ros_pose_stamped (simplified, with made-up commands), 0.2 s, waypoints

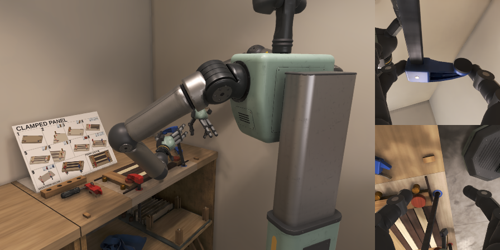R 593 37 1013, -5 4 -100, -91 -41 3, 69, tips 0 -44 145, 23 103 129, 0 43 147, -23 103 129. L 587 202 1043, 81 -51 30, 58 79 -22, 79, tips 0 51 145, 23 -78 145, 0 -46 147, -23 -78 145. Base. Camera -655 650 1413, 89 -39 -24, -40 -92 1
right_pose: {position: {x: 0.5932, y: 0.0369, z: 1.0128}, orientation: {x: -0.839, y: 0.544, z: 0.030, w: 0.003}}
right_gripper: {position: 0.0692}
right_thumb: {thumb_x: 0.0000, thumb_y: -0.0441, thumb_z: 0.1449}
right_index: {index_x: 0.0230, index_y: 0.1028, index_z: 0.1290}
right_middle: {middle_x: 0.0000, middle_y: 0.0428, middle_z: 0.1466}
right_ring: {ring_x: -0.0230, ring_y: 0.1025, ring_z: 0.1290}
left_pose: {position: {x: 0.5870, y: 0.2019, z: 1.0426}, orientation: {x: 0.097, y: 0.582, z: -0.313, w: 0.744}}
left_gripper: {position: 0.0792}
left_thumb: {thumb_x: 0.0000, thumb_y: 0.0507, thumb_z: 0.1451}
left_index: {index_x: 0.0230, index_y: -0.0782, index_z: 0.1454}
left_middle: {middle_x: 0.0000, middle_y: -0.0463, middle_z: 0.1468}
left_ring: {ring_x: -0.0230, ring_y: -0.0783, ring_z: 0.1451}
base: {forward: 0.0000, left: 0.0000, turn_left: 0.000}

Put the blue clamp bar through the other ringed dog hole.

right_pose: {position: {x: 0.5930, y: 0.0370, z: 1.0129}, orientation: {x: -0.839, y: 0.544, z: 0.030, w: 0.003}}
right_gripper: {position: 0.0696}
right_thumb: {thumb_x: 0.0000, thumb_y: -0.0445, thumb_z: 0.1449}
right_index: {index_x: 0.0230, index_y: 0.1021, index_z: 0.1293}
right_middle: {middle_x: 0.0000, middle_y: 0.0432, middle_z: 0.1465}
right_ring: {ring_x: -0.0230, ring_y: 0.1026, ring_z: 0.1289}
left_pose: {position: {x: 0.5782, y: 0.1907, z: 1.0435}, orientation: {x: 0.127, y: 0.574, z: -0.292, w: 0.754}}
left_gripper: {position: 0.0646}
left_thumb: {thumb_x: 0.0000, thumb_y: 0.0207, thumb_z: 0.1412}
left_index: {index_x: 0.0230, index_y: -0.0781, index_z: 0.1454}
left_middle: {middle_x: 0.0000, middle_y: -0.0023, middle_z: 0.1358}
left_ring: {ring_x: -0.0230, ring_y: -0.0779, ring_z: 0.1452}
base: {forward: 0.0002, left: 0.0003, turn_left: 0.000}
